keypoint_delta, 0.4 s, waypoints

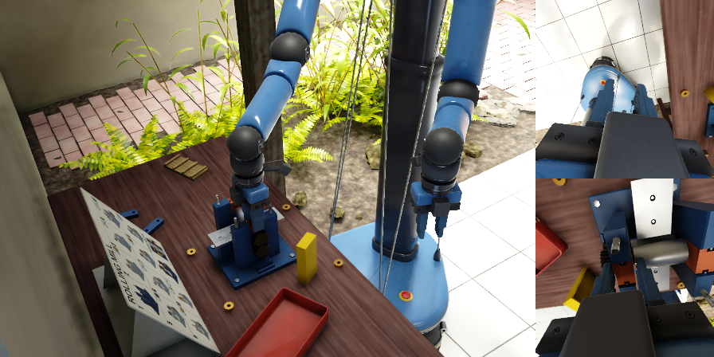R -91 834 955, 0 100 0, -50 0 87, 32. L 306 815 871, 0 100 0, -100 0 -4, 30. Base. Camera 1778, -4 60 80, 100 7 0

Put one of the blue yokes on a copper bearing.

R501490501498500498498500498 L499500500501501500501501500 B500500500
